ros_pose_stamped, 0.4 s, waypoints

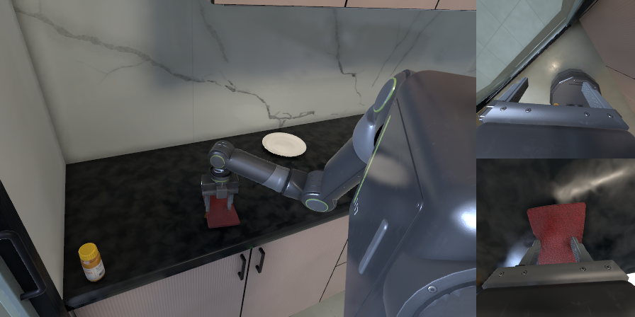R 472 -343 837, 1 -1 -100, -85 -53 0, 61. L 424 235 754, 0 0 -100, 0 -100 0, 110. Camera 227 294 1512, 24 -78 -57, -94 -34 8
right_pose: {position: {x: 0.4718, y: -0.3433, z: 0.8372}, orientation: {x: 0.874, y: -0.486, z: 0.009, w: 0.003}}
right_gripper: {position: 0.0608}
left_pose: {position: {x: 0.4243, y: 0.2347, z: 0.7536}, orientation: {x: -1.000, y: 0.000, z: 0.001, w: 0.000}}
left_gripper: {position: 0.1100}

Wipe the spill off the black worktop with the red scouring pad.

right_pose: {position: {x: 0.4856, y: -0.3651, z: 0.8335}, orientation: {x: 0.873, y: -0.488, z: 0.006, w: 0.005}}
right_gripper: {position: 0.0607}
left_pose: {position: {x: 0.4244, y: 0.2341, z: 0.7536}, orientation: {x: -1.000, y: 0.000, z: 0.001, w: 0.000}}
